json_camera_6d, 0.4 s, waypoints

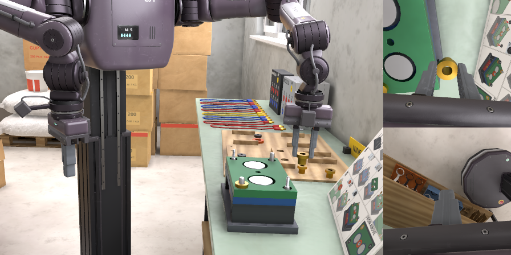R -263 93 882, -3 97 25, -60 -22 77, 0. L 280 62 1027, -3 96 26, 98 9 -19, 29. Base. Camera 491, 3 -97 -26
{"right": {"position": [-0.263, 0.093, 0.882], "rotation": [-0.800, 0.128, -0.586, -0.599, -0.222, 0.769], "gripper": 0.000}, "left": {"position": [0.280, 0.062, 1.027], "rotation": [0.206, -0.248, 0.947, 0.978, 0.086, -0.190], "gripper": 0.029}, "base": [0.000, 0.000, 0.000]}

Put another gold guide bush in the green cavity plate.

{"right": {"position": [-0.264, 0.093, 0.881], "rotation": [-0.800, 0.128, -0.586, -0.599, -0.222, 0.769], "gripper": 0.000}, "left": {"position": [0.230, 0.076, 0.963], "rotation": [0.179, -0.244, 0.953, 0.983, 0.078, -0.165], "gripper": 0.022}, "base": [0.000, 0.000, 0.000]}
